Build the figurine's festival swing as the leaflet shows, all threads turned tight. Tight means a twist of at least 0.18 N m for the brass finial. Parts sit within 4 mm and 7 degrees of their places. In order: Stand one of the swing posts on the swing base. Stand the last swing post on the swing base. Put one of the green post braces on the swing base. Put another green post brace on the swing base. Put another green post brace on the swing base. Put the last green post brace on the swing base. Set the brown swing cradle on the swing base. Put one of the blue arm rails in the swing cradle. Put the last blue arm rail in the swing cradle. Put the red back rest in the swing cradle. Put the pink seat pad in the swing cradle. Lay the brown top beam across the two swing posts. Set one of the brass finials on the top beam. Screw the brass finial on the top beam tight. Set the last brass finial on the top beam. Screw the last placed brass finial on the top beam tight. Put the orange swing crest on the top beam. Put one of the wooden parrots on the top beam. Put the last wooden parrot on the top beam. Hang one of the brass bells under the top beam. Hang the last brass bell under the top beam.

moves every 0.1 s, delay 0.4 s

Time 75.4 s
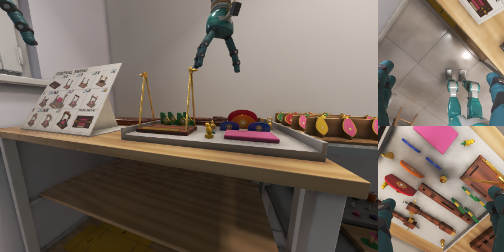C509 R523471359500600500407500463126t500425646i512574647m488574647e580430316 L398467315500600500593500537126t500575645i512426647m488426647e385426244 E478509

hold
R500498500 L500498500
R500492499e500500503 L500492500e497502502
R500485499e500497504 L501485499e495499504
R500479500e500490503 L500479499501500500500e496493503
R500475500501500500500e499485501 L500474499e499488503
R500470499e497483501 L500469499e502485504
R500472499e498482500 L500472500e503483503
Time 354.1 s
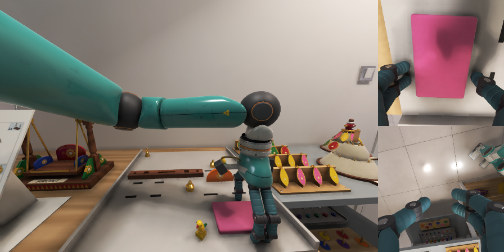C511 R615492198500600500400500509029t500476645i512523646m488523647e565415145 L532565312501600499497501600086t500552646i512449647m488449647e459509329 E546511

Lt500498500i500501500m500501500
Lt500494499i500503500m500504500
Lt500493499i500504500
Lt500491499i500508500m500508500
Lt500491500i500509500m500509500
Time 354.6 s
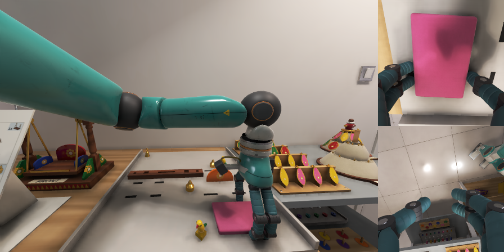C511 R615492198500600500400500509029t500476645i512523646m488523647e565415145 L532565312501600500497500600074t500546646i512454647m488454647e459509329 E546511

hold
Lm500509500
Lt500491499
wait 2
L500494501
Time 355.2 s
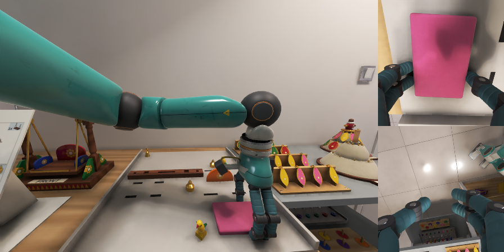C511 R615492198500600500400500509029t500476645i512523646m488523647e565415145 L532565312501600500497500600072t500543646i512455647m488455647e459509329 E546511

L499485501
L497479501
L493477502
L484474503
L474470505
L466466507
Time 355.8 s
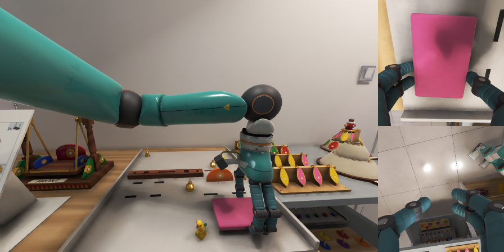C511 R615492198500600500400500509029t500476645i512523646m488523647e565415144 L532561312501600500497500600072t500544645i512455647m488455647e459508330 E546511

L462463508e465470511
L460462508e462462510
L460462508499499501500e460464506
L460463508
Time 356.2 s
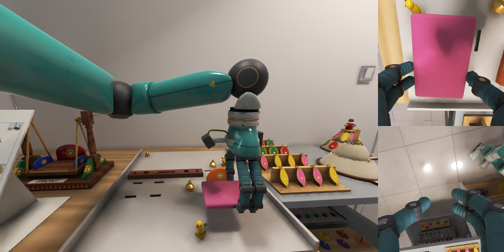C511 R615492198500600500400500509029t500476645i512523646m488523647e565415144 L524549314501600500497500600072t500544645i512455647m488455647e453502333 E546511

L460463508
L461463508
L461462508500499500500
L460462508
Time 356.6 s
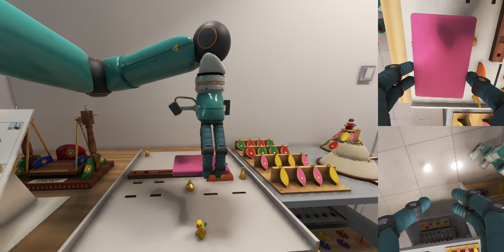C511 R615492198500600500400500509029t500476645i512523646m488523647e565415145 L507533317501600500496500600072t500544645i512455647m488455647e437488337 E546511

L460462508
L461462508
L460463508
L458465509
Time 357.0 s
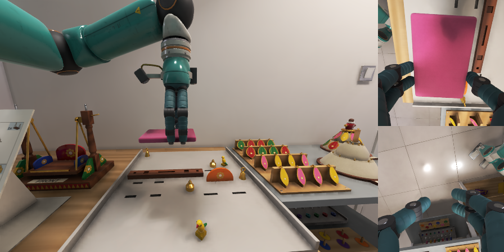C511 R615492198500600500400500509029t500476645i512523646m488523647e565415144 L490517321501600500495500600072t500544645i512455647m488455647e419475334 E546511

L456468511499499500500
L454473512e469448438
L451477514e476463442
L449483516e480476450
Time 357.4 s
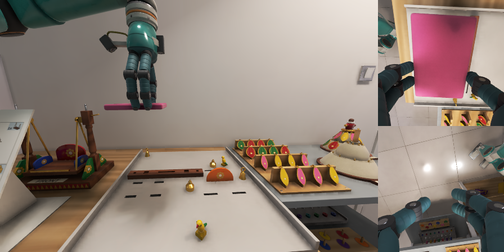C511 R615492198500600500400500509029t500476645i512523646m488523647e565415144 L472501324501600500495500600072t500544645i512455647m488455647e400457322 E546511

L448489517e484485458
L448494518e486494466
L448499518e486505477
L448500518e487508482
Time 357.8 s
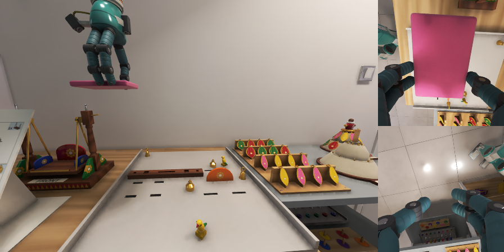C511 R615492198500600500400500509029t500476645i512523646m488523647e565415145 L452490330501600499494501600072t500544645i512455647m488455647e387436298 E546511

L447501519e490505484
L447503519e494502488
L448502519e495502491
L449502519e496503495
